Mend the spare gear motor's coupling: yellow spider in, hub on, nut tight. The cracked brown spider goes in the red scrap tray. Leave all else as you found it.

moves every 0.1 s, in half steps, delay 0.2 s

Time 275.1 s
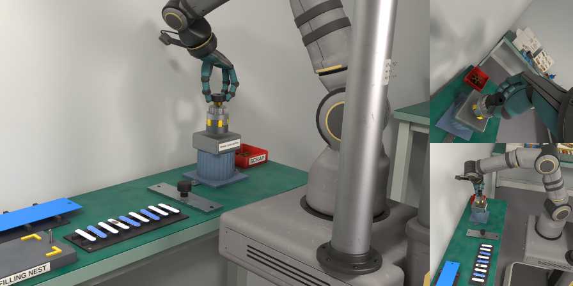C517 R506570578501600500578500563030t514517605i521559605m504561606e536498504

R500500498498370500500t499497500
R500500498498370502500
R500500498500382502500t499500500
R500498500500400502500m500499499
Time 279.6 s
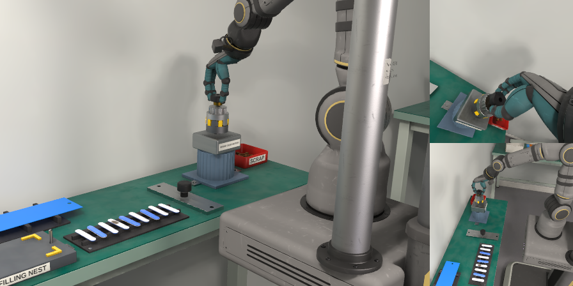C517 R506570577500600499453501588027t512520604i520558606m505560605e558491495

R502498506504620496500
R502498506504632496500
R502496504504640496500
R502496504502640496500
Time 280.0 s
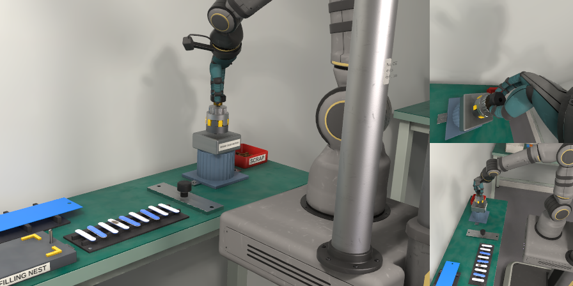C517 R506570578499600498509502600027t512519604i520558605m505560605e553492497

R502498502502610496500
R500498502502564496500
hold
hold
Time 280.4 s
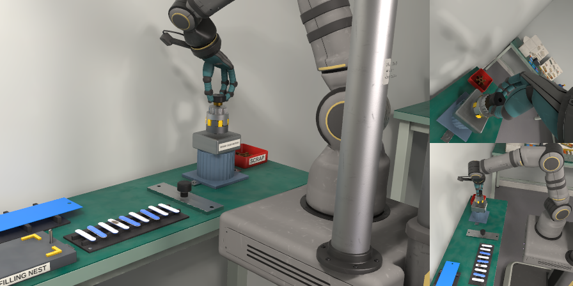C517 R506570578499600500576501565027t512519604i520557605m505559605e537497504

hold
hold
hold
R502496502
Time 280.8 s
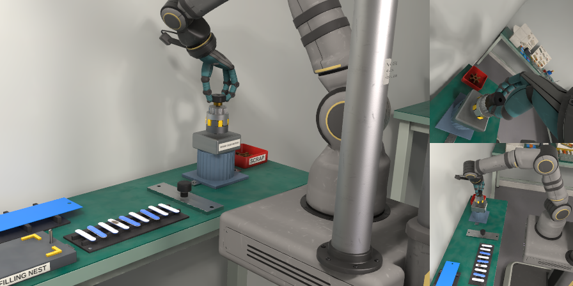C517 R506570578501600500583500556027t512519604i520557605m505560605e534499505

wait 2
R502496502t503514497i499494499m499493498
Rt501503500i500499500m500498500
R502496502500494500500t500499500i500501500m500501500
R502498502498484500500t500499500i500501500m500502500
R500500502498460500500t500499500i500502500m500502500
R500500500498432500500t500499500i500503500m500503500
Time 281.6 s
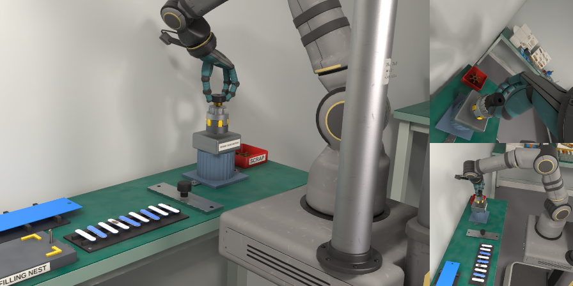C517 R506569578501600500583499556029t512517605i521558605m505560606e535498505

R500500500500402500500t500496500i500505500m500504500
R500498498500380500500i500505500
R500500498498370502500
R498500496498368502500t500500499
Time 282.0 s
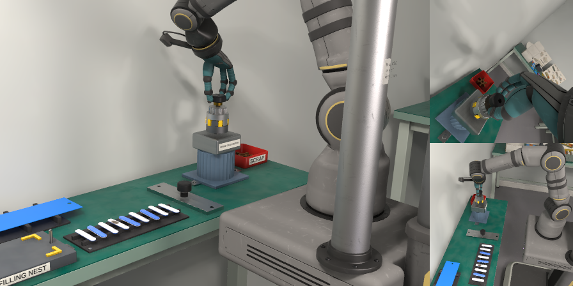C517 R506569578501600499559500581035t513514605i521561605m505563605e542495502

R500500498500382502500t500501500
R500498500500400502500
R502498502500414502500i499500500
R500498502500420502500
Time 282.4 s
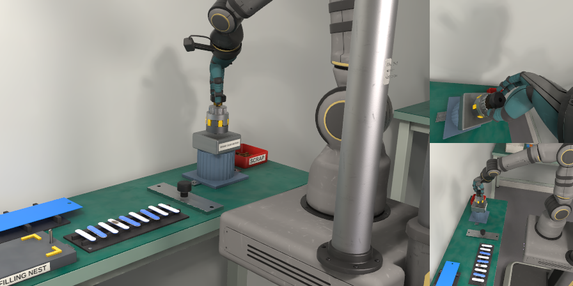C517 R505570578501600498488502599039t513513604i521565605m505565605e555491496

R502498504500420502500
R500498504502420502500
R500498502500418502500
R498496502500404502500
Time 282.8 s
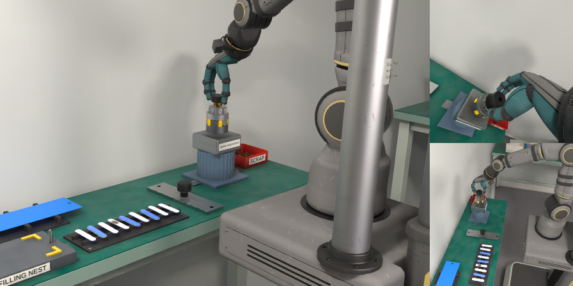C517 R506570577502600498442502582039t513513605i520565605m505565605e558491496

R498496502500384502500
R498496502500366504500
R498498502500358504500e424544592
R500500500498356504500
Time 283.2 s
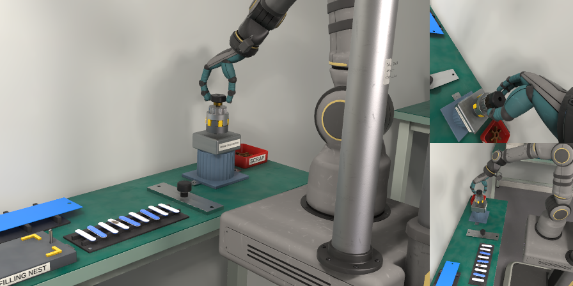C517 R506569577502600499409503540039t513513605i520565605m505565605e552493501

R502502500498356502500
R504502500496358500500
R504502500496360500500
R504502500496392500500
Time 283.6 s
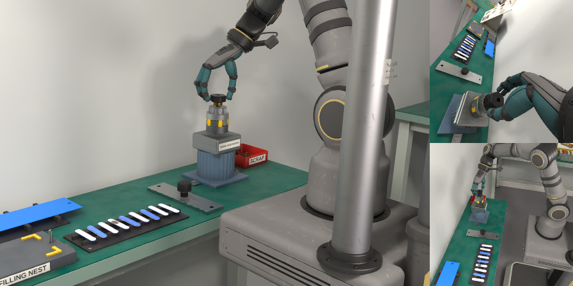C517 R506569578501600501409501460039t513513605i520565605m505565605e541501517

R502502500498436500500
R502500500
hold
hold
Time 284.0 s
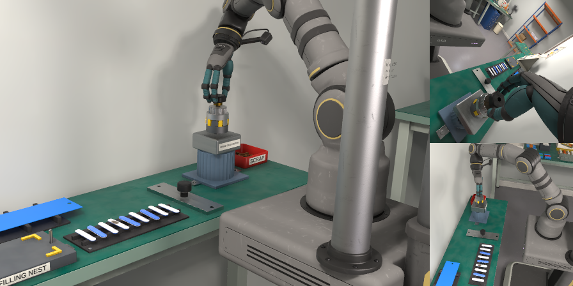C517 R506569578500600500453500412039t513513605i520565605m505565605e535510528

hold
hold
R500500500
R500502498
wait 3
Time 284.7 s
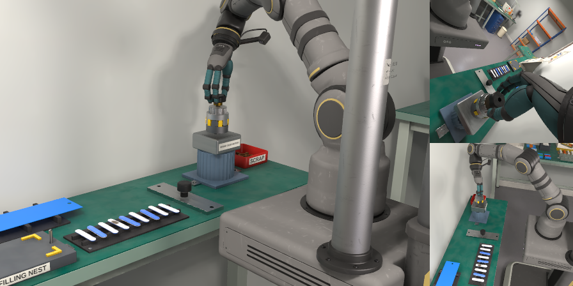C517 R506569578501600500456500410039t513513605i520565605m505565605e535510528

Rt500504500i500496500m500496500
Rt500505500i500495500m500495500
R500500500500502500500t500505500m500495500
Rt500505500i500495500m500495500
R500498500500508500500t500499500i500495500m500495500
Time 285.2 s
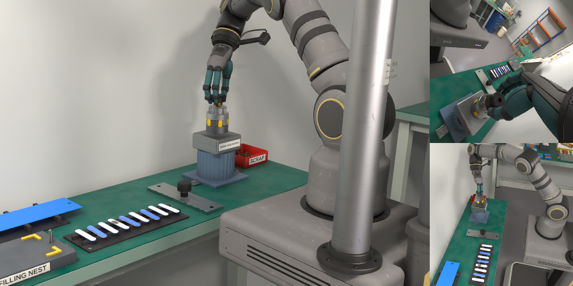C517 R506570577501600500456500410036t513515605i520563605m505563605e535510528

R500498500500516500500m500499500
R500500502500540500500t500506499i500499500m500497499
R500500502500568500500t501516497i500497499m500494498e513468468
R500500502500600500500t502523494i499493498m500490496
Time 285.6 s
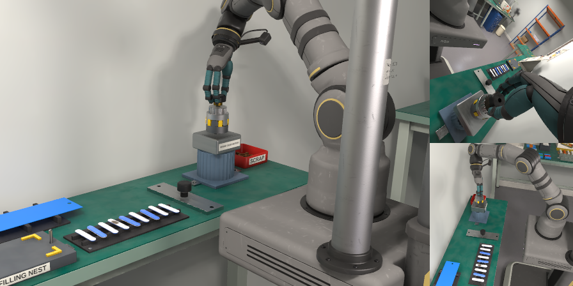C517 R506570577501600500452500412031t512515605i520558606m505559606e535510528

R498498500500622500500t503522494i499491497m500489496
R498498500502634500500t502519495m500490497
R498498500502640500500t502521494m499490496
R498498500500640500500
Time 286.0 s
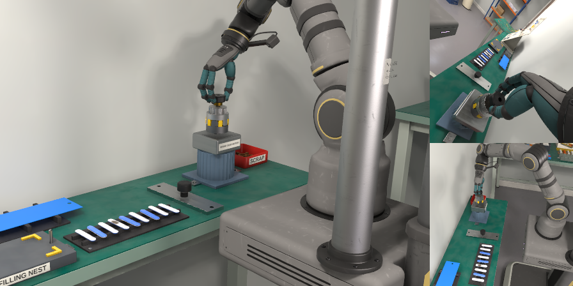C517 R506570577501600500416501446027t512519604i520558605m505559605e539503520

R500498502500638500500t503521494
R500498502500622500500
R500498502502606500500
R500498502504592500500
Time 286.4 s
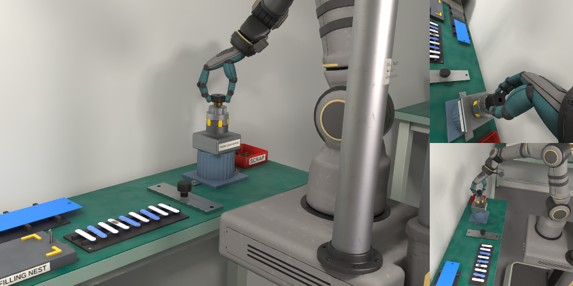C517 R506570577502600499403502525027t512519604i521558605m504559605e550494504

R498498502504586500500
R498498502502580500500t503519495i498489498
R498498502502578500500
R498498504502580498500
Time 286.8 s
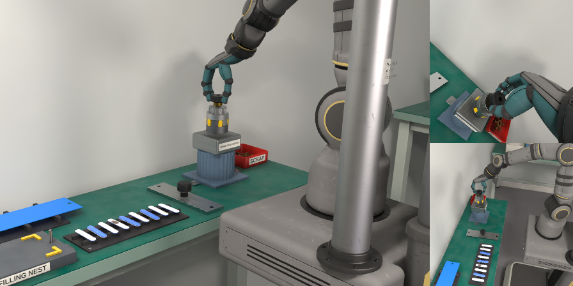C517 R506570577501600499434502575027t513520604i521559605m504560605e558491496

R500498504502592498500
R500498506504606496500
R500498506504620496500
R502496506504632496500
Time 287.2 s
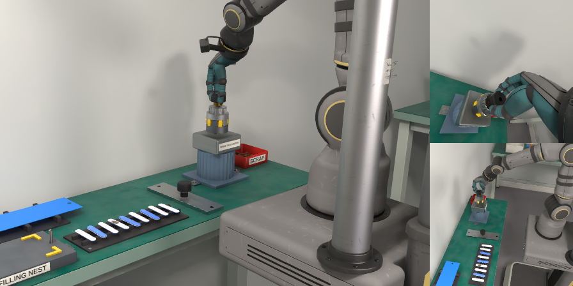C517 R506570577500600498476502597027t512520604i520559605m504560605e557491496

R502496504504638496500
R502498504504640496500e389542542
R502498502502610496500
R500498502502564496500
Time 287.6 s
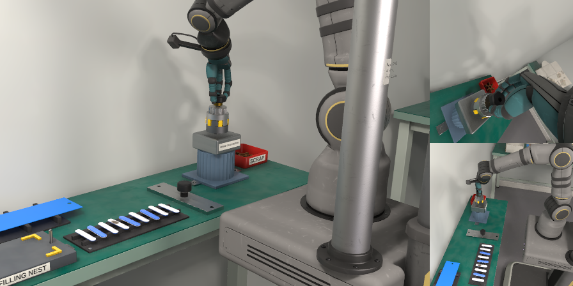C517 R506570578499600499547501588027t513519605i520558605m504559605e545494500

R502498502500526498500
hold
hold
hold
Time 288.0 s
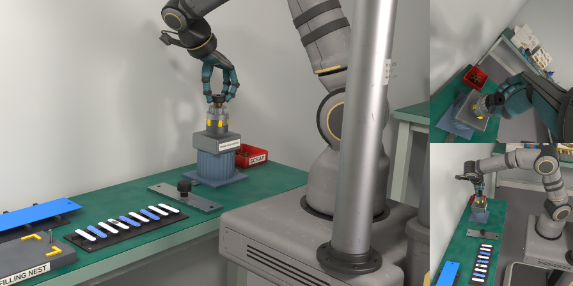C517 R506570578500600500583500556027t513519605i520558605m504559605e534499504

hold
hold
R502496502
R502496504
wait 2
Rt501514497i499494498m501494498
Rt500503500i500499500m500498500
R502496502500494500500t500499500i500501500m500501500
R502498502500484500500t500499500i500502500m499501500
R502500500500460500500t501499500i500502500m500502500
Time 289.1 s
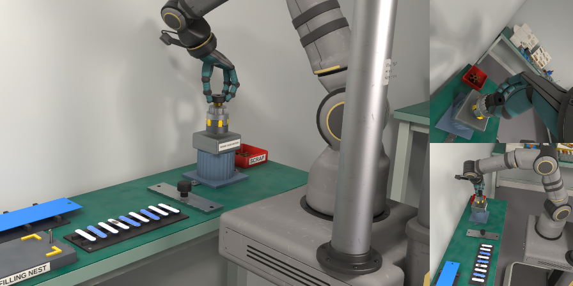C517 R506570578500600500583500556027t513518605i520558605m505559605e534499505

R500500500500432500500t500499500i500503500m500503500
R500500500498400500500t500496499i500506500m500505500
R500500498498378500500m501503500
R500500498500368500500t499498499m501502500
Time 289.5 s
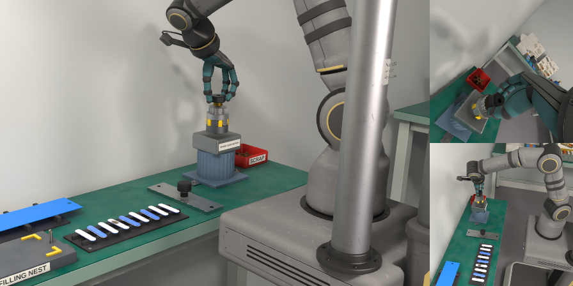C517 R506570578501600500570500571033t513515605i520560605m504561605e538496502

R500500496500370502500t499500500
R498498498500384502500t500501500
R500498500500400502500
R500498502500412502500t500501500
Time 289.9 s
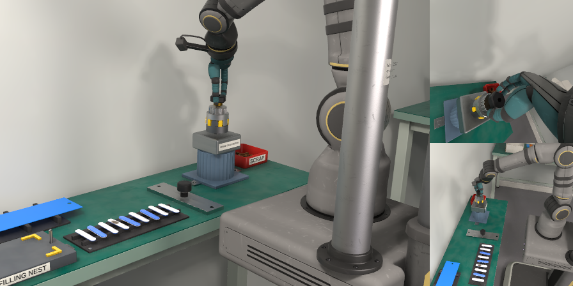C517 R506570578501600499515501599040t513512604i520565605m505565605e553492497

R502498502500418502500
R502498504500420502500
R500498502500420502500
R498498502500418502500
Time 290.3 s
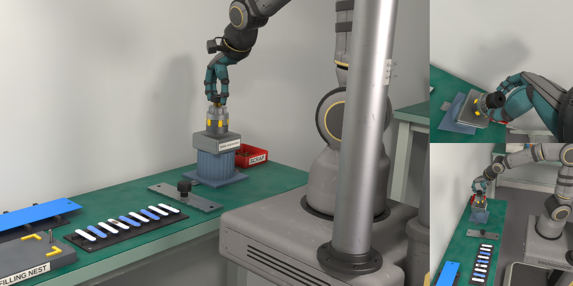C517 R506570577501600498452502588039t513513604i520565605m505565605e558491496

R498498502500404502500
R498496502500384502500
R498496502500368504500
R498498502500360504500
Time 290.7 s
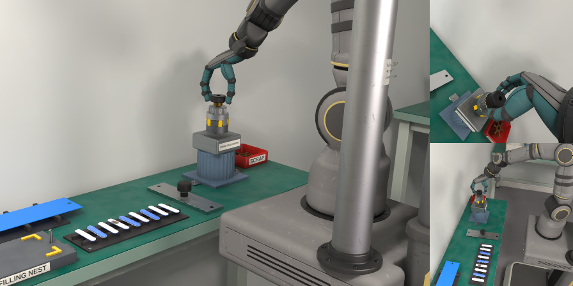C517 R506570577502600498417503555039t513513604i520565605m505565605e555492499

R500500500498356504500
R502502500498356502500
R504502500496356500500e446570593
R504502500496358500500
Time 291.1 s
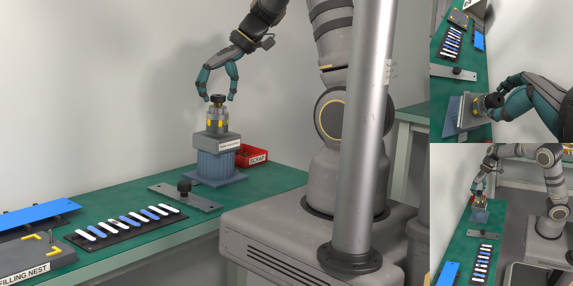C517 R506569578502600501402502480039t513513604i520565605m505565605e543498513

R504502500496392500500
R502502500496436500500
R502500500
hold
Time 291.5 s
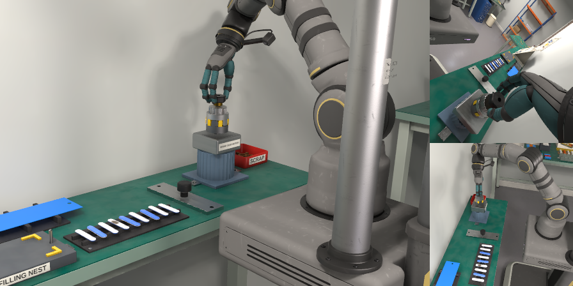C517 R506569578501600500446500416039t513513604i520565605m505565605e535509527

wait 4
R500500500
R498500498
hold
hold
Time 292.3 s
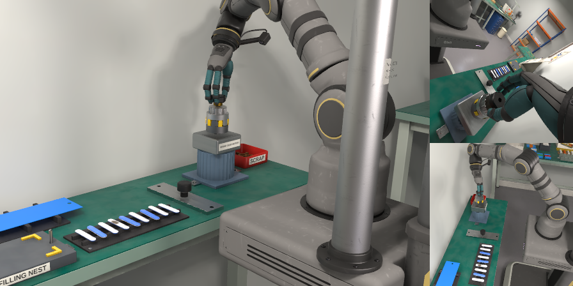C517 R506570578501600499456500410039t513513604i520565605m505565605e534511528

hold
Rt500501500i500498500m500498500
R500500502500502500500t500505500i500495500m500495500
Ri500495500m500495500
Ri500494500m500495500
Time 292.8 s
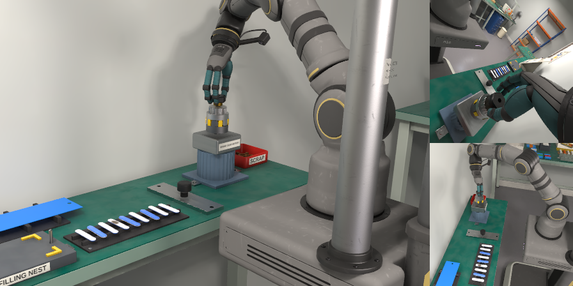C517 R506570577501600499456500410038t513514604i520564605m505564605e534511528

R502500500500506500500t500499500i500494500m500495500
R500500500500516500500i500494500m500499500
R500500500502540500500t500504500i499498500m500498499
R500500500502568500500t501513498i499496499m500495498
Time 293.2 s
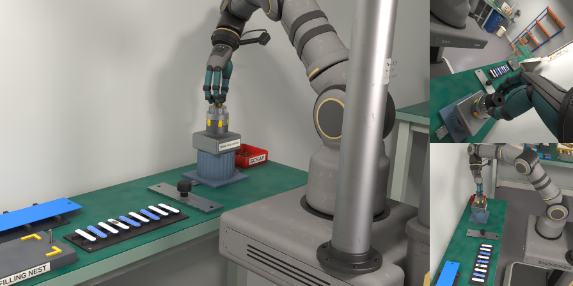C517 R506570577501600499454500411031t513516604i521558606m505559606e534511528

R500498500502600500500t502521495i498493497m500491496
R498498500500622500500t502515497i499494498m500493498e534442425
R498498500500636500500t502515497i499492498m500492498
R498498500500640500500t502517496i499491498m500491497
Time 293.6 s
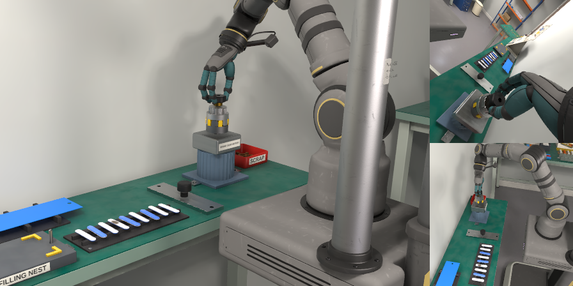C517 R506570577501600500421501438028t512518604i520558605m505559605e537505523

R500498500502640500500t502519495i498490498m500490497
R500498502502638500500t502522494m499489496
R500498500502622500500
R502498502502606500500t503521494i498490497
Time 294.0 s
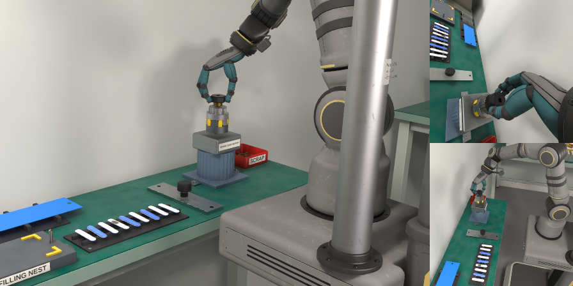C517 R506570577502600499401502515027t512518604i520557605m506558605e546495508

R502500502502592500500
R500498502502584500500
R500498502502580500500
R498498502502578500500t502519495i498488497
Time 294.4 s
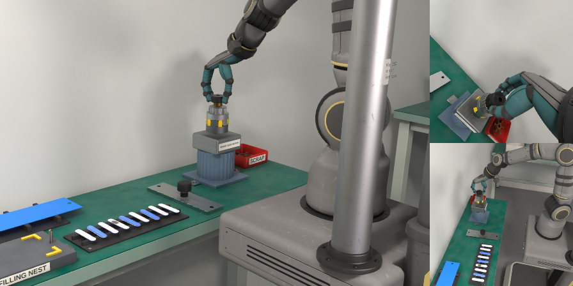C517 R506570577501600498429502571027t513519604i520558606m504559605e556492498

R500498502502582498500
R500498502502592498500
R500498504504606496500
R502498504504620496500
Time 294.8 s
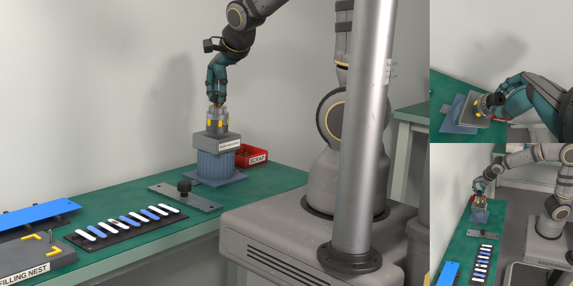C517 R506570577500600498469502595027t512519604i520558606m504560605e558491495

R502498504504632496500
R502498504504638496500
R502498502502640496500
R502498500502608496500
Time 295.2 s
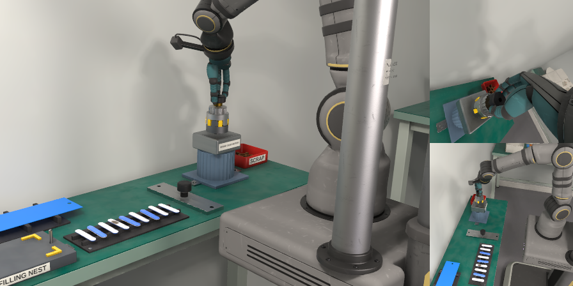C517 R506570578499600498528502596027t513519604i520558606m504559605e549493498

R502498500502564498500
hold
hold
hold
